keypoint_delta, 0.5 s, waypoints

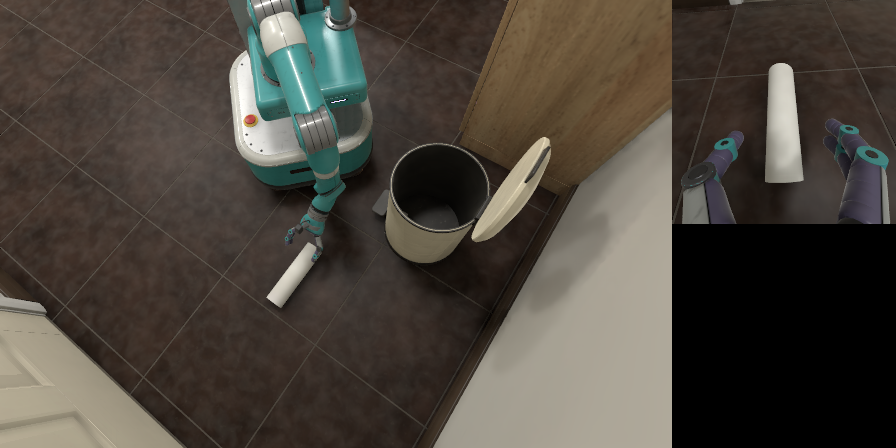R -200 1111 317, -44 65 -61, -81 0 59, 82, tips 0 -49 122, 10 48 123, -10 47 123. Camera 1230, -8 94 34, 100 8 0

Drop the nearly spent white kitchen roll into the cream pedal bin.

R500509500504500497496500503t500501500i500500499m500500500
